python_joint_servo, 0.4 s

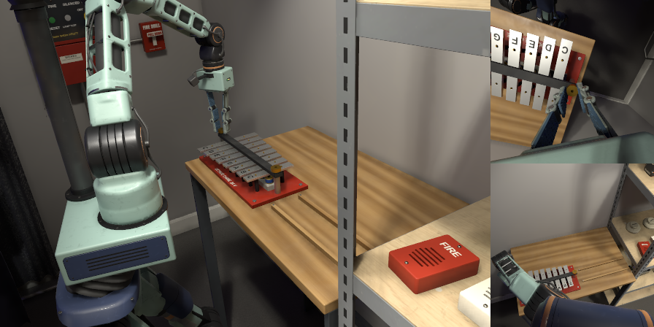R joints -86 34 -41 97 26 59 172, 314 420 100, 0 0 -100, -69 72 0, 24. Torso joints 336. Base. Camera 109 -840 577, 19 88 -44, 96 -25 -10
arm.servo_j([-1.499, 0.595, -0.719, 1.690, 0.451, 1.027, 3.009])
arm.gripper.move(0.024)
torso.move(0.336)
base.move(0.000, 0.000, 0.000)

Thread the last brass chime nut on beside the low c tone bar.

arm.servo_j([-1.505, 0.599, -0.726, 1.689, 0.451, 1.034, 2.813])
arm.gripper.move(0.036)
